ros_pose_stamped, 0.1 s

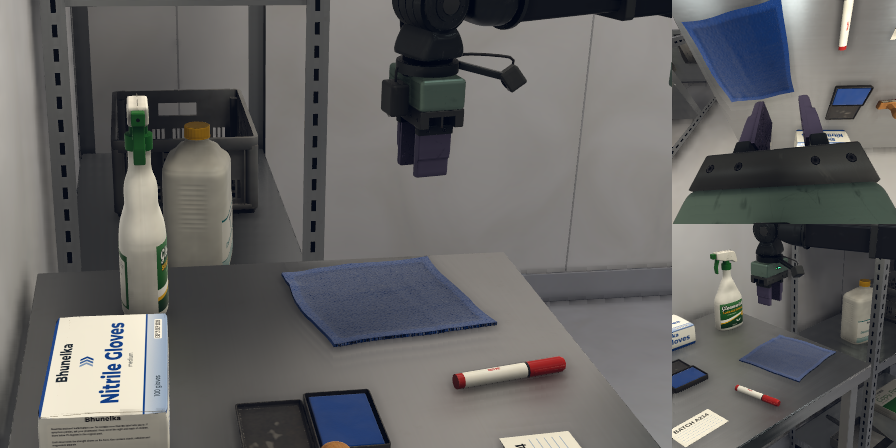R 629 232 1121, 0 0 -100, -16 99 0, 36. Camera 956 1413 1519, -18 -91 -37, -98 18 3
pose: {position: {x: 0.6286, y: 0.2324, z: 1.1205}, orientation: {x: 0.078, y: -0.997, z: -0.002, w: 0.001}}
gripper: {position: 0.0360}

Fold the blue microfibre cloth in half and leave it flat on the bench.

pose: {position: {x: 0.6285, y: 0.2322, z: 1.1149}, orientation: {x: 0.078, y: -0.997, z: -0.002, w: 0.001}}
